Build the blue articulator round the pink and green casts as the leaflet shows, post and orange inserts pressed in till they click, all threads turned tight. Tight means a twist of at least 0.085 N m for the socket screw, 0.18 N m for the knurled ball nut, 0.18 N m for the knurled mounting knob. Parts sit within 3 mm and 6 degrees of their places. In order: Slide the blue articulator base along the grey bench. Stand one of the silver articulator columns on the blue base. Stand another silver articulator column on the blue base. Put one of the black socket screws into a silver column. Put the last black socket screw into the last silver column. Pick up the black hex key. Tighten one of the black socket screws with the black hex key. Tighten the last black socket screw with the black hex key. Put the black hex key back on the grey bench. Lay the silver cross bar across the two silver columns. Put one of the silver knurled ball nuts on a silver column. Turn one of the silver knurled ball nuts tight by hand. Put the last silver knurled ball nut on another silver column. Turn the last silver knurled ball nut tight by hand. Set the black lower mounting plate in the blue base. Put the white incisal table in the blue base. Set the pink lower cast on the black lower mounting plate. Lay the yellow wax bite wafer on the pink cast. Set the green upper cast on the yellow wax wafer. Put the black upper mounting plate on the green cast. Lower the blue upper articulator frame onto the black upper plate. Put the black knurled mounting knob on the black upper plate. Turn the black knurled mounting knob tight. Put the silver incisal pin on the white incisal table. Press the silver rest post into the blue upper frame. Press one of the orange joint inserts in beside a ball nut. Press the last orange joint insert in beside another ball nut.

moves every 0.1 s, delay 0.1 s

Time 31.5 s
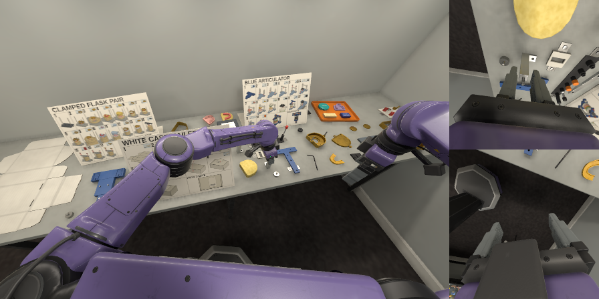C551 R606607313500600500575500566094e634569236 L555651354531595507479500598028e469580307 E504552

L502509500
hold
hold
hold
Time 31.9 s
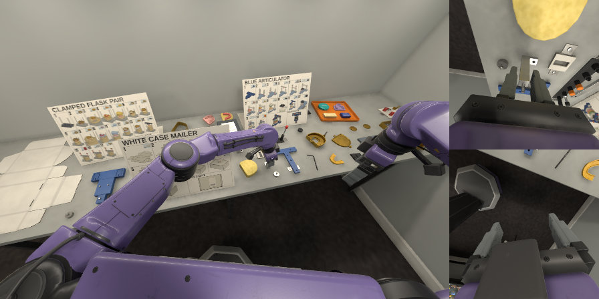C551 R606607313500600500575500566094e634569236 L556655354531595507479500598028e470581306 E504552

L500499500500500500471
hold
hold
hold
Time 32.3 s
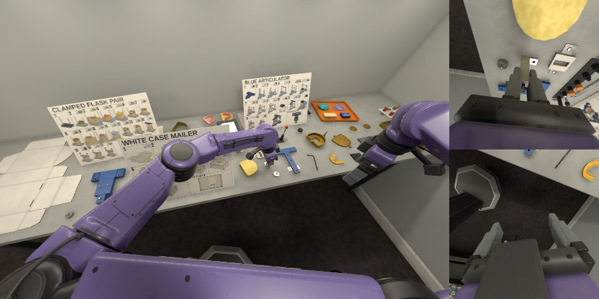C551 R606607313500600500575500566094e634569236 L556654354531595507479500598017e470581306 E504552

hold
hold
L500500500
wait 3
E502500
E519500
E548500
E578500
E593500
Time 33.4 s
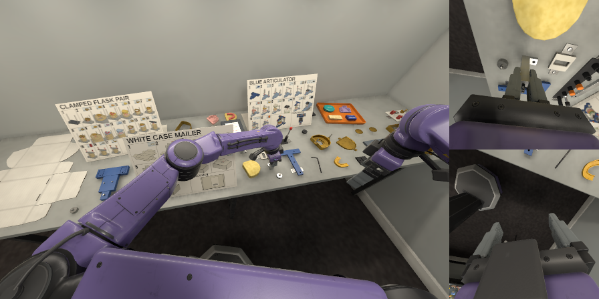C551 R613607303500600500581500558094e634569223 L567655348531595504488500599017e478581309 E510552

E585500
E557500
hold
hold
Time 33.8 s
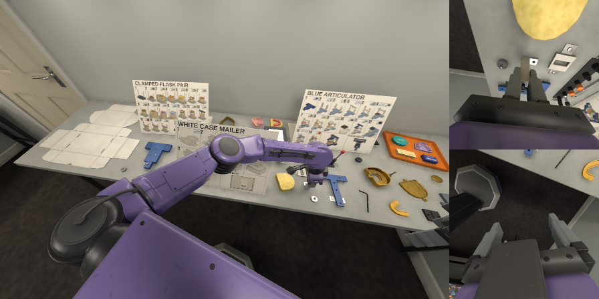C551 R629607263500600500596500529094e624569181 L600655321531595494520500598017e503581312 E528552

hold
hold
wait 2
L500488501500498500500
L500476502500497500500e495489507
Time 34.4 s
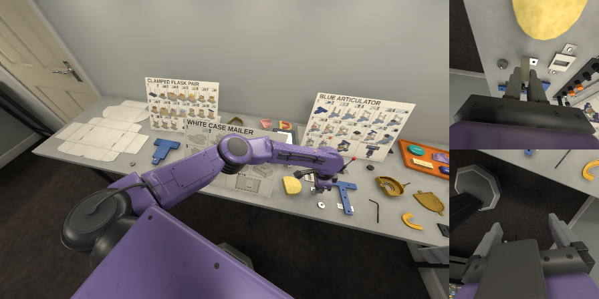C551 R630607260500600500596500527094e623569178 L602655318531595493522500597017e505581312 E529552

L499458508500493500500
L498448515500490500500
L495441527500486500500
L491443537500485500500
